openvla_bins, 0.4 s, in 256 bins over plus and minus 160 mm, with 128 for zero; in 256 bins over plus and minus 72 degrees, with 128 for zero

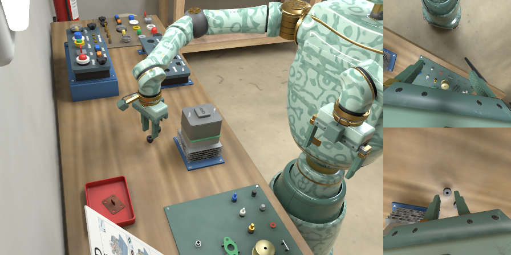R -130 10 1044, -7 75 66, -72 -49 49, 34. L 324 70 787, -7 76 65, 59 56 -58, 110. Base. Camera 740, 6 -76 -65

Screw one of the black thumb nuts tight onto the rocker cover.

127 139 138 128 128 128 80 128 128 128 128 128 128 255 128 128 128
